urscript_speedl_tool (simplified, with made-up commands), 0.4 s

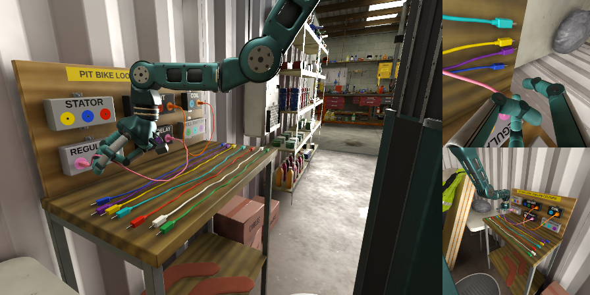R -279 182 486, -62 67 -40, -57 -74 -36, 32, tips 0 30 107, 19 11 152, -19 11 153. Base. Camera 267, 0 27 96, 100 2 0

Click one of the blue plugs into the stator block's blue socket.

speedl(in_tool([0.001, 0.002, -0.001, 0.00, 0.00, 0.00]), a=5)
rq_move(199)
set_thumb([0.000, 0.000, 0.000])
set_index([0.000, 0.000, 0.000])
set_middle([0.000, 0.000, 0.000])
set_base([0.000, 0.000, 0.000])
